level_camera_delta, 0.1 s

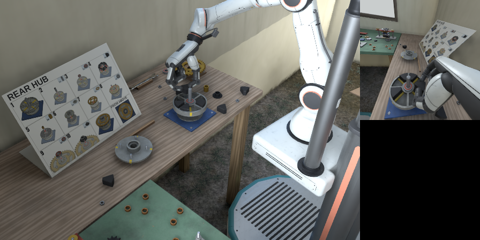R 9 862 1226, 15 90 -41, -92 -3 -39, 10, tips 25 45 154, 25 89 156, 9 64 89, -14 61 79, -31 59 72. Base. Camera 957, -1 64 77, 100 1 0

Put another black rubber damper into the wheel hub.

R500511499500500500490t501507498i501493498m500500500r500500500l501500500 B500500500
